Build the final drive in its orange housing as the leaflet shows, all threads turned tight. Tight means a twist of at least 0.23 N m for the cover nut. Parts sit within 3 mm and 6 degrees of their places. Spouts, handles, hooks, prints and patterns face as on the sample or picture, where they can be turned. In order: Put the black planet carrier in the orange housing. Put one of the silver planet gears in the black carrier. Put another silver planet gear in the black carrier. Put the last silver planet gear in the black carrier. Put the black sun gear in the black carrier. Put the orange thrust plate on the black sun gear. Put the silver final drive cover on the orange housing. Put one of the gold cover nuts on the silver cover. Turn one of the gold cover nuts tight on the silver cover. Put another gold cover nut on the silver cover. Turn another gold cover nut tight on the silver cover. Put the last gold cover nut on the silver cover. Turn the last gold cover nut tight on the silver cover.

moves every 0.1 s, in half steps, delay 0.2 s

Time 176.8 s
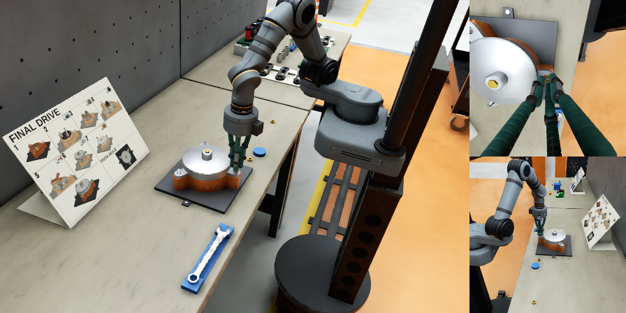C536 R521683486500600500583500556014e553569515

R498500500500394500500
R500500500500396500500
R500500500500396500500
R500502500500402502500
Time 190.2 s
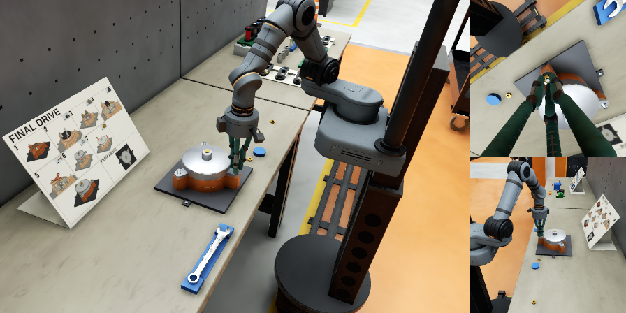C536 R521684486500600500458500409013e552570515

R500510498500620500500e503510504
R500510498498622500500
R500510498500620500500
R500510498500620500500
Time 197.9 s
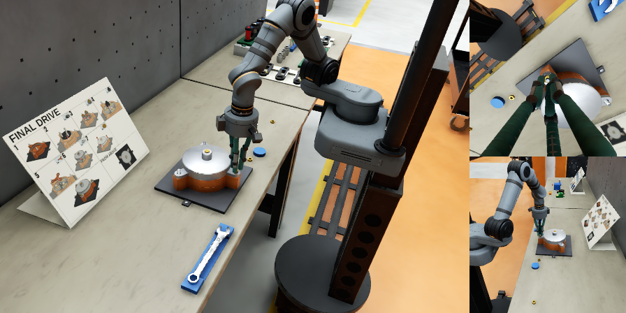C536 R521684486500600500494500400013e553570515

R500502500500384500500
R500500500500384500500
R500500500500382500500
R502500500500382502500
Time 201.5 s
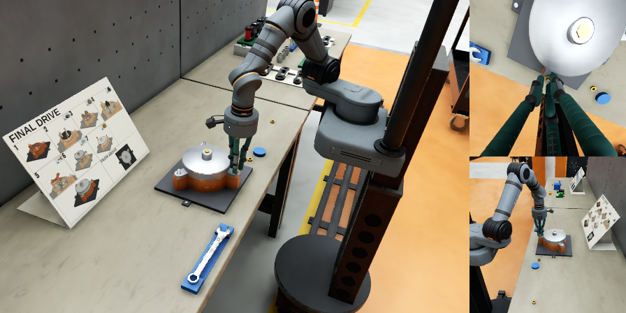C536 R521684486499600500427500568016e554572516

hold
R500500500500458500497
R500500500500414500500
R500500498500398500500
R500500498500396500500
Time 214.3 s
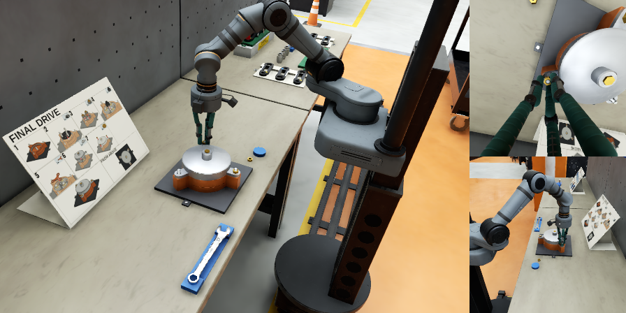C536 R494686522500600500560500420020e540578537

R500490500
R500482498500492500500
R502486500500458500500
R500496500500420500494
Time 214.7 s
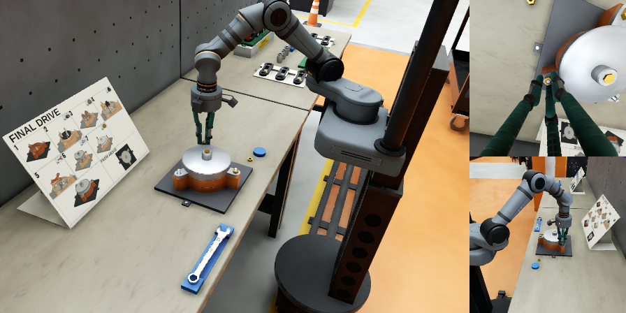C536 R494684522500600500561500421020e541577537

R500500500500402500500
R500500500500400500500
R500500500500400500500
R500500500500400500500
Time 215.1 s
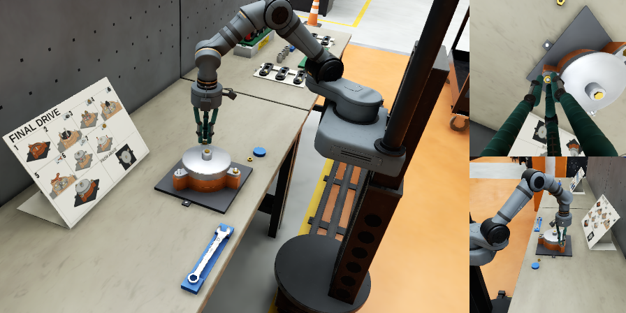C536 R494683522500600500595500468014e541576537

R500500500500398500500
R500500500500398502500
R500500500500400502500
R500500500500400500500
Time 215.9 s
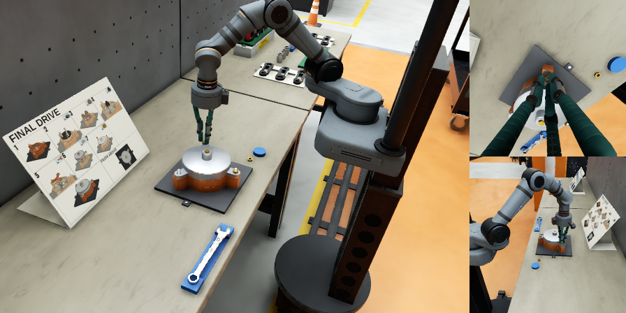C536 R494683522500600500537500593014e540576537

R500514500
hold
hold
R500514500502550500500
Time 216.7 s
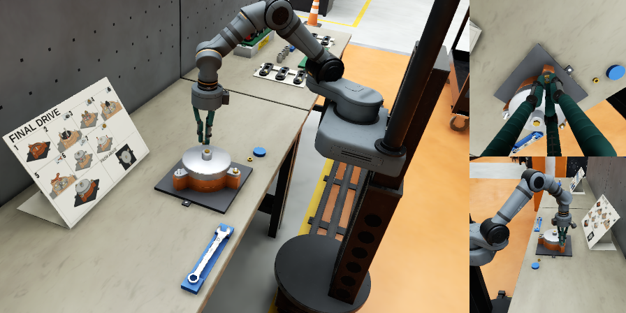C536 R494684522500600500561500579014e540577536

R500514502500620498500
R500514502500620498500e498510502
R500514502500618498500e498510502
R500514502500618498500e496508501
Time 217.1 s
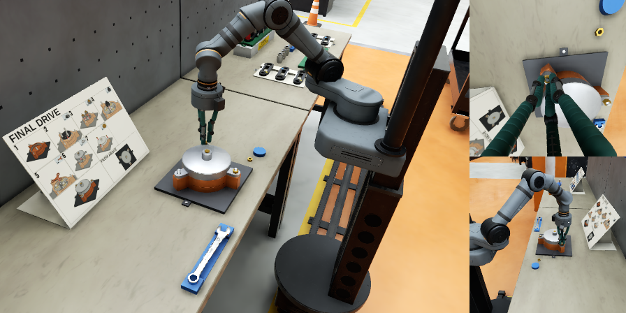C536 R494684522500600500600500502014e540577537

R500514502500620498500e496506501
R500514502500620498500e496508501
R502514502500620498500
R502514502500620498500
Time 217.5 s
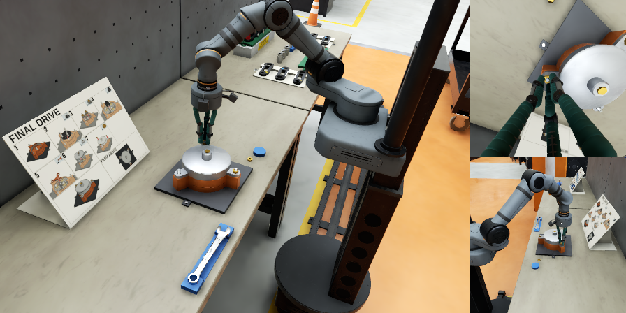C536 R494684522500600500565500424014e540578537

R502514502500618498500
R502514502500618498500
R502514502500620498500
R502514500500620498500
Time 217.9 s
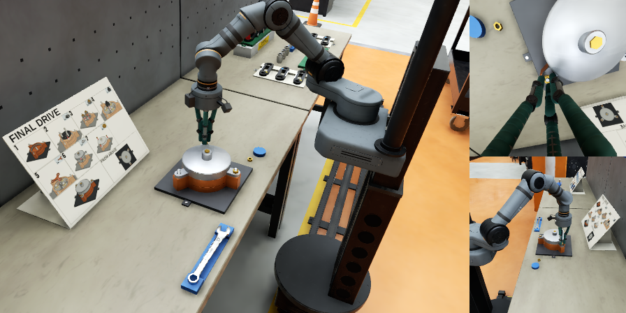C536 R494684522499600500482500402014e540577537

R502514500500620498500
R502514500500620498500
R502514500500620498500e500510502
R502514500500618498500
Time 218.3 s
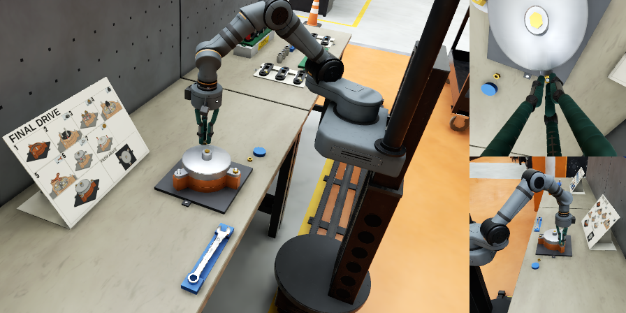C536 R494684522499600500412499452014e540577537

R502514500500618498500
R502514500500620498500
R500514500500620498500
R500514500500620498500
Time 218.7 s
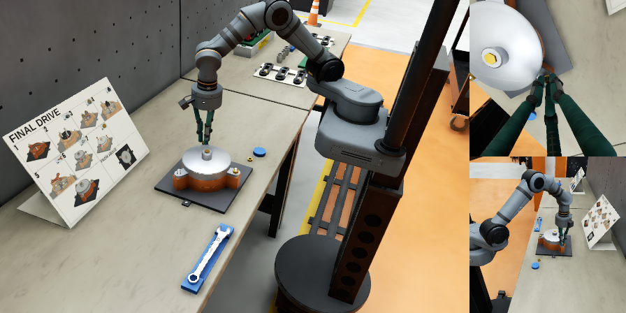C536 R494684522500600500407500537014e541577537

R500514500500612498500
R500514500500570498500
hold
hold
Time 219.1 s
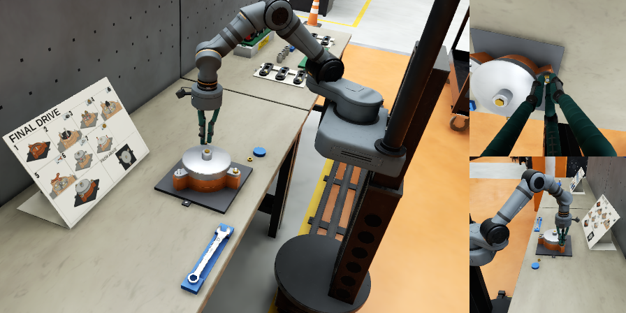C536 R494684522500600500464500593014e540577537

hold
R500504500502502500503
R500496500502494500500
R500494500500452500500
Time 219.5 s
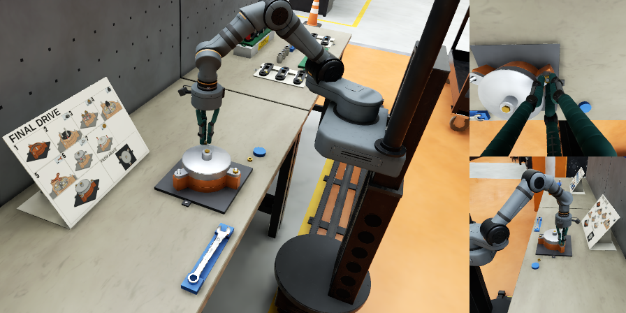C536 R494684522500600500468500595014e540577537

R500496500500406500497
R500498500500386500500e503504504
R500500500500382500500
R500502502500382500500
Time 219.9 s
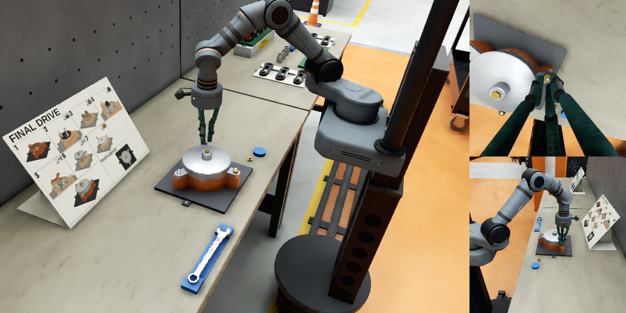C536 R494683522500600500421500561014e541577537

R500502500500382500500
R500500498500382500500
R500500500500382500500
R500500500498380500500
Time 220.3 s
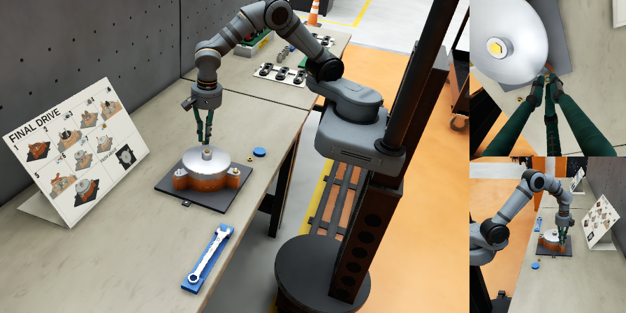C536 R494683522500600500403500477014e541577537

R500500500498382500500
R500500500500382500500
R500500500500382500500
R500500500500382500500
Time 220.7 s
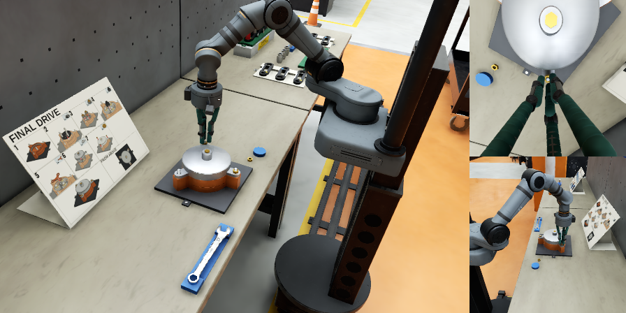C536 R494683522500600500457500410014e541576537

R500502500500380502500e502506502
R500500500500382502500
R500500500500382500500
R500500500500382500500
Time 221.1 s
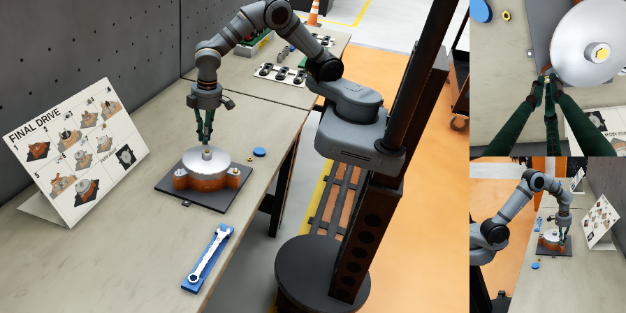C536 R494683522500600500544500410014e541577537

R500502500500382500500
R500500500500382500500
R500500500500382500500
R500500500500382500500
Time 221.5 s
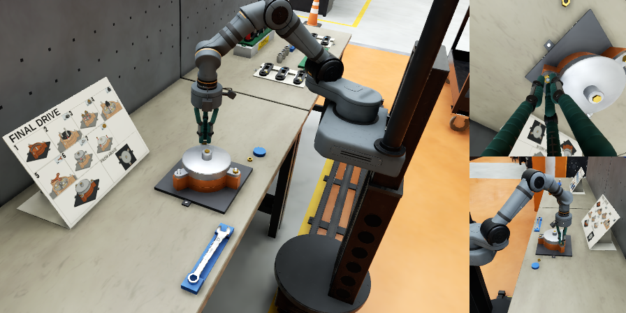C536 R494683522500600499598500479014e541577537

R500502500502390502500
R500508500500430502500
R500514500500484500500
R500512500500546500500
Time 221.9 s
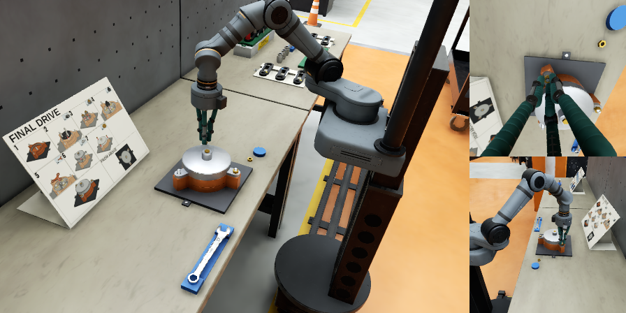C536 R494684522500600500586500550014e540577537

R500512500500594498500e496512501
R500512500500618498500e500510502
R500512502500622498500e496508501
R500512502500620498500e496506501
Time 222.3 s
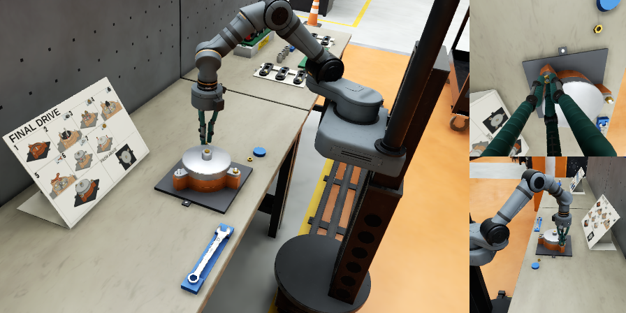C536 R494684522500600500600500496014e541577537

R500512502500620498500e496508501
R500512502500622498500
R500512502500622498500
R500512502500622498500
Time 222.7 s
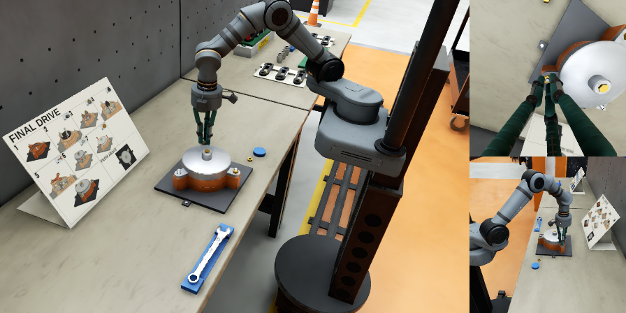C536 R494684522500600500559500420014e540578537

R500512502500620498500
R502512502500620498500
R502512502500620498500
R502512502500622498500
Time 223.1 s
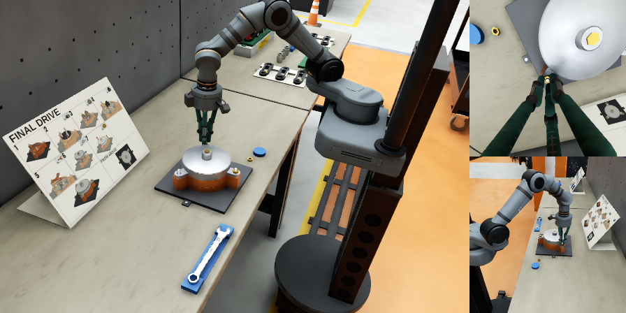C536 R494684522500600500474500403014e540577537

R502512502500622498500
R502512502500622498500e498512502
R502512500500620498500
R502512500500620498500
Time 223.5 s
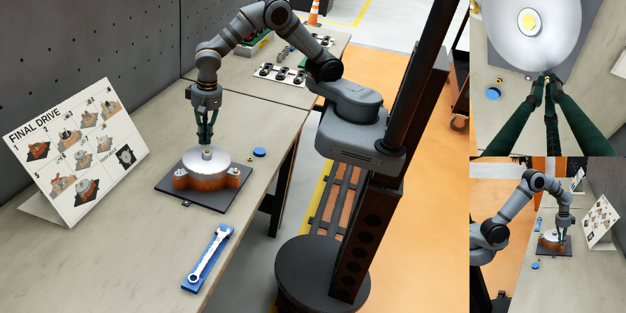C536 R494684522500600500408499460014e541578537

R502512500500620498500
R502512500500622498500
R502512500500622498500
R502512500500622498500
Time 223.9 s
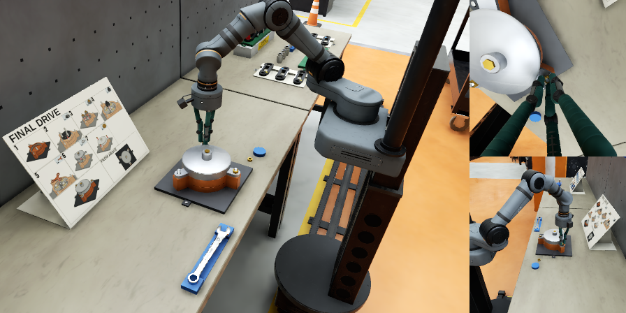C536 R494684522499600500411499546014e541578537

R502512500500612498500
R500512500500570498500
R500512500500528498500
hold
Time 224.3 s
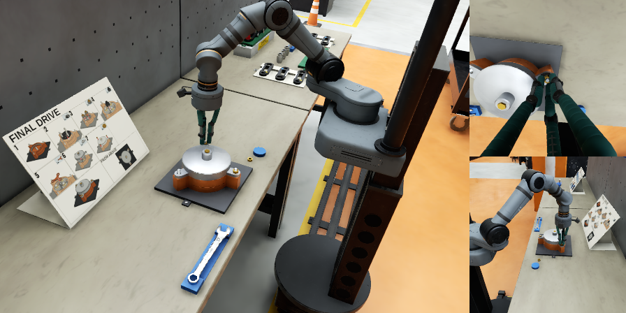C536 R494684522499600500466500594014e541577537

hold
R500502500500500498503
R500496500500492500500
R500494500500452500500
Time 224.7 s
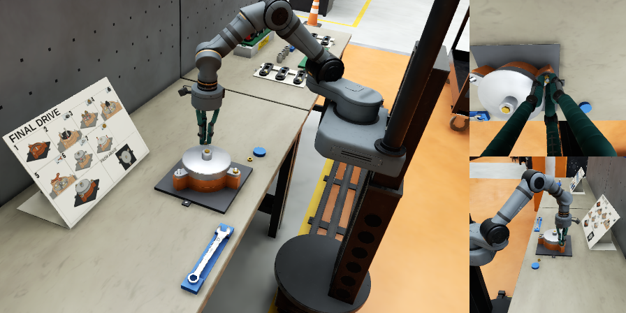C536 R494684522500600500468500595014e540577537

R502496500500408500497
R500498500500386500500e503506504
R500500500500382502500
R500500500500382502500
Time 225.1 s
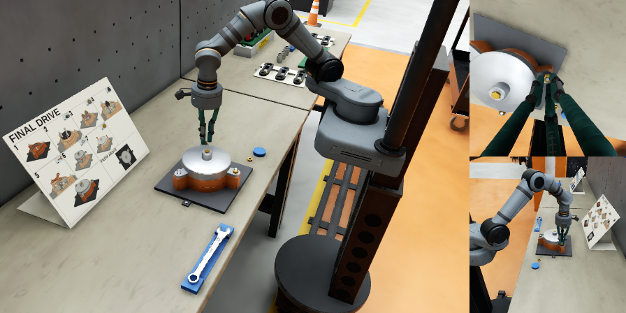C536 R494683522500600500421500561014e541577537

R500500500500382500500
R498502498500380500500
R498502500500380500500
R500500500500382500500
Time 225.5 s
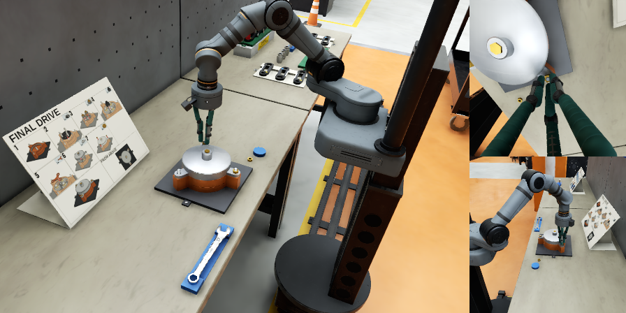C536 R494683522500600500403500477014e541577537

R502500500500382500500
R500500500500382500500
R500500500500382500500
R500500500500382500500
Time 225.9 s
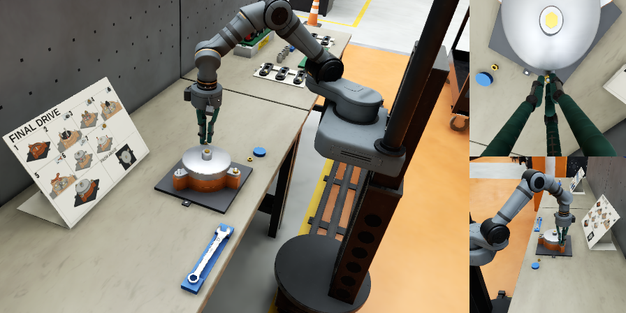C536 R494683522500600500458500409014e541577537

R500500500500382500500
R500500500500382500500
R500500500500382500500
R500500500500382500500e505504503
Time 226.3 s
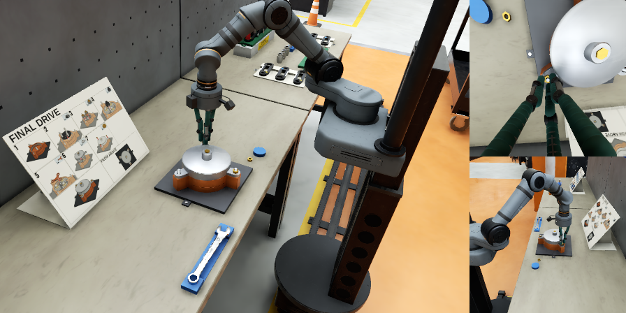C536 R494683522500600500544500410014e540577536

R500500500500382500500
R500500502500382500500
R500502500500380500500
R500502500500380500500
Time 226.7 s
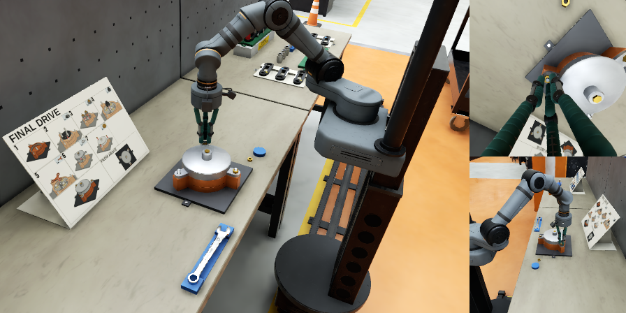C536 R494683522500600500598500478014e541577537

R500502500500390500500
R500508500500432500500
R500514500500484500500
R500512500500546500500
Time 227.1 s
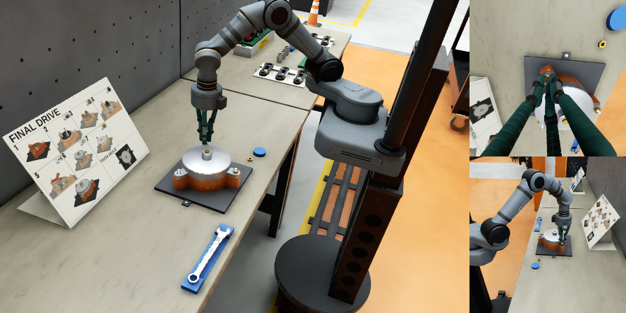C536 R494684522500600500586500550014e540577537

R500512500500596500500
R500512500500616498500
R500512500500622498500e500508502
R500512500500622498500e498512502
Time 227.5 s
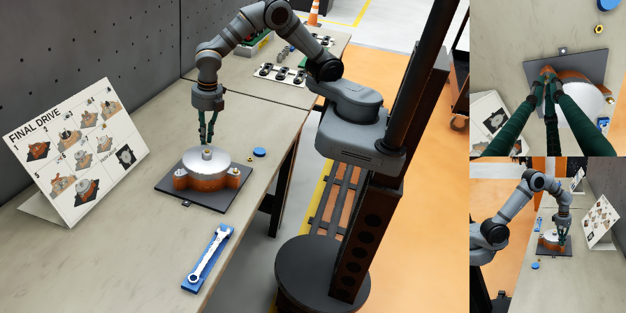C536 R494684522500600500600500497014e540577536

R500512500500620498500
R500512500500622498500
R500512500500622500500
R500512502500622500500
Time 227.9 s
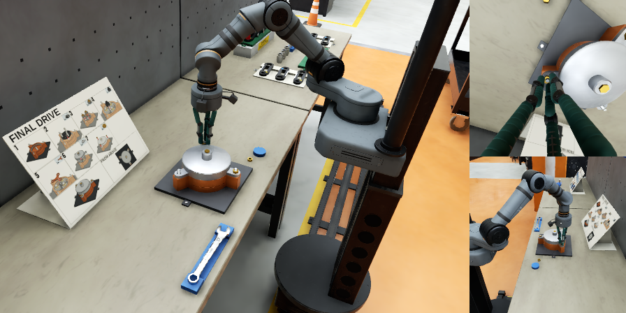C536 R494684522500600500559500420014e540578537

R500512502500620498500
R500512502500620498500
R500512502500622498500
R500512502500622500500e503510504
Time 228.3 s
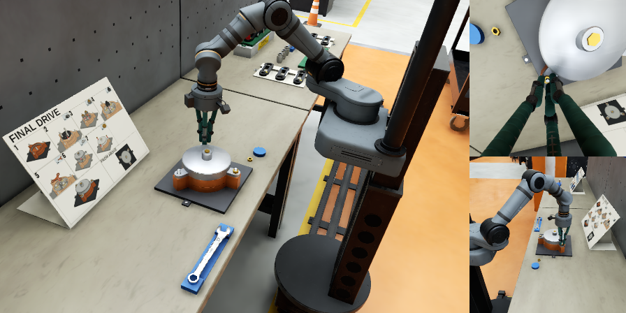C536 R494684522500600500474500403014e540577536

R500512502500620500500
R500512502500620498500
R500512502500622498500
R502512502500622498500
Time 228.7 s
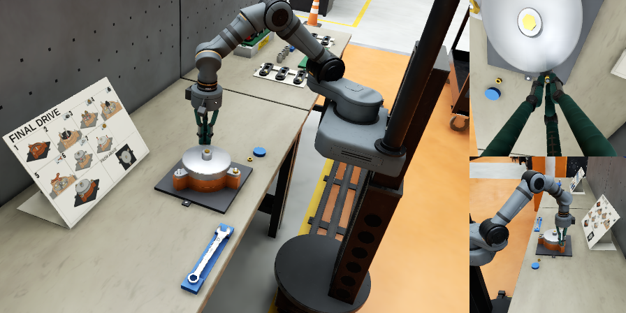C536 R494684522500600500408500460014e540578537

R502512502500620500500
R502512502500620498500
R502512500500622498500
R502512500500622498500
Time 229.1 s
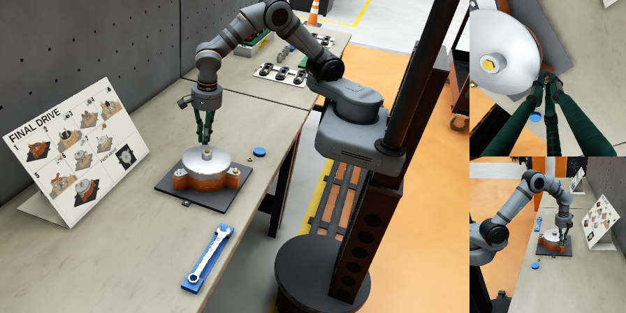C536 R494684522499600500411500546014e540578537

R502512500500612498500
R502512500500572498500
hold
hold
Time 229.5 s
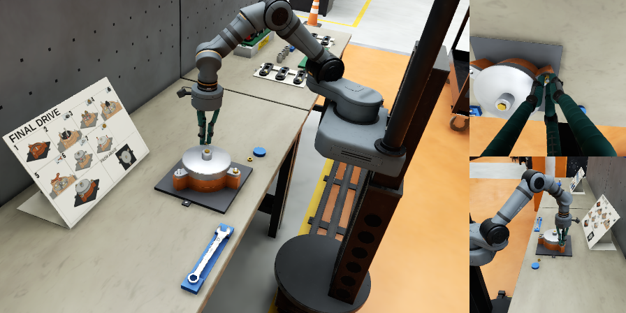C536 R494684522499600500466500594014e540577537

hold
R502502500500502498503
R502496500500494498500
R500494500500452500500e503506504
R500496500500406500500
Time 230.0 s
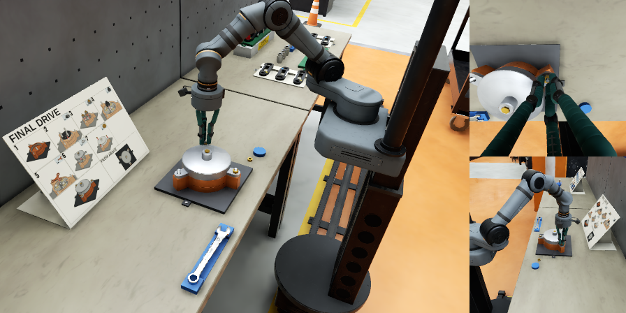C536 R494684522500600500467500594014e541577537

R500498500500386500500
R500500500500382500500
R500500500500382502497
R500500500500382502500
